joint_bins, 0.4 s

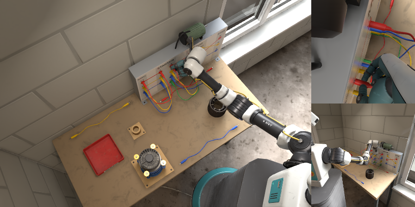R joints 49 29 68 25 -95 139, 629 -471 218, 80 29 -53, -39 -42 -82, 0, tips 17 36 106, 19 56 108, 6 45 63, -10 43 56, -22 42 51. Torso joints 422. Base. Camera 414 201 1418, 18 -35 -92, -94 -35 -5

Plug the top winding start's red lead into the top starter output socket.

130 128 124 128 130 126 0 128 128 128 128 128 128 128 128 128 128 128 128 128 128 128 128 128 128 128
